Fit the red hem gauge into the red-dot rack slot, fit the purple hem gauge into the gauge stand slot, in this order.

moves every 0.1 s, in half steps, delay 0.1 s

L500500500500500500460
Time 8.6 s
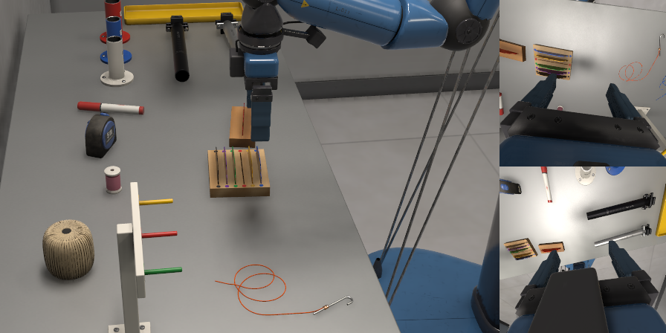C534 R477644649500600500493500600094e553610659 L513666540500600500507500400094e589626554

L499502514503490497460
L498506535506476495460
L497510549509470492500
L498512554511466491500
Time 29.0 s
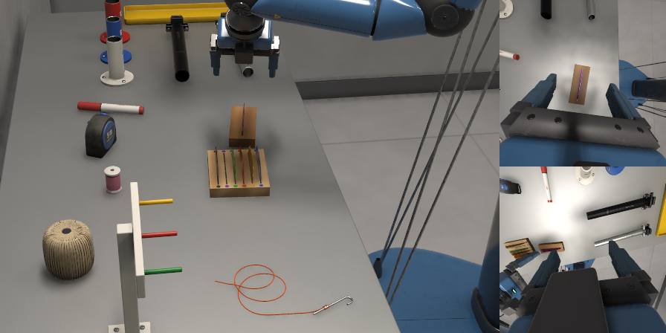C534 R477644649500600500493500600094e553610659 L507676605501587550600500498094e586624564

hold
hold
hold
hold
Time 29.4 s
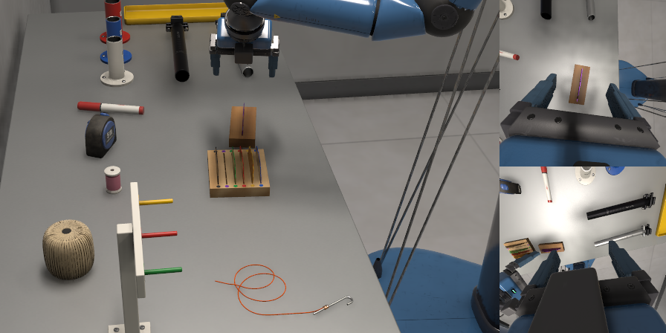C534 R477644649500600500493500600094e553610659 L507676605501587550600500498094e585624564

hold
hold
hold
hold
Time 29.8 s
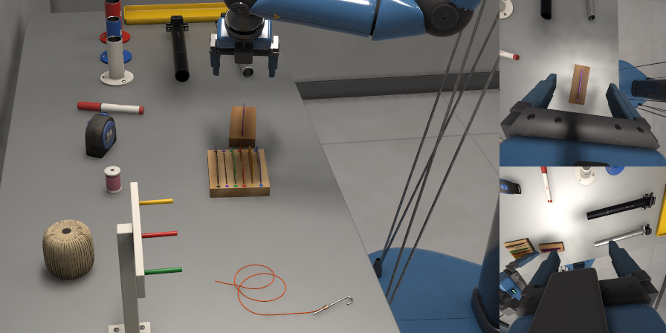C534 R477644649500600500493500600094e553610659 L507676605501587550600500498094e585624564

hold
hold
hold
hold
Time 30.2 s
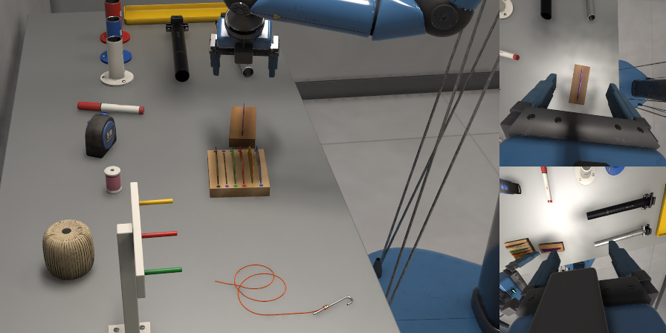C534 R477644649500600500493500600094e553610659 L507676605501587550600500498094e585624564

done
